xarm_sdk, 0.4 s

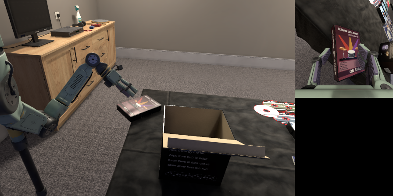R 479 487 69, 75 1 -66, 51 -65 57, 75. Camera 669 -347 531, -10 86 -49, 99 14 3
arm.set_servo_cartesian([478.7, 486.8, 69.4, 139.5, -29.4, 60.5])
arm.set_gripper_position(535)

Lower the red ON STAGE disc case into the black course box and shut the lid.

arm.set_servo_cartesian([444.6, 510.0, 52.4, 124.7, -19.5, 60.1])
